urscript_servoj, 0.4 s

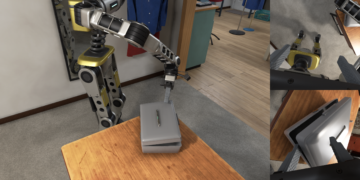R joints 84 22 -127 77 -110 90 -119, 474 -295 866, 0 -71 -71, 5 -70 71, 66. L joints 148 6 -95 84 -33 98 -101, 276 -41 1334, 0 0 -100, 0 -100 0, 110. Torso joints 483. Camera 530 -1071 1465, -22 79 -57, 96 27 0
servoj([1.4704, 0.3816, -2.2233, 1.3374, -1.9183, 1.5671, -2.0815]) # right
rq_move(101) # right
servoj([2.5808, 0.1079, -1.6658, 1.4616, -0.5734, 1.7030, -1.7686]) # left
rq_move(0) # left
set_torso([0.483])

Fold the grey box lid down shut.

servoj([1.4216, 0.3446, -2.1957, 1.2767, -1.9407, 1.5606, -2.2193]) # right
rq_move(94) # right
servoj([2.5824, 0.1052, -1.6643, 1.4496, -0.5716, 1.7120, -1.7718]) # left
set_torso([0.481])
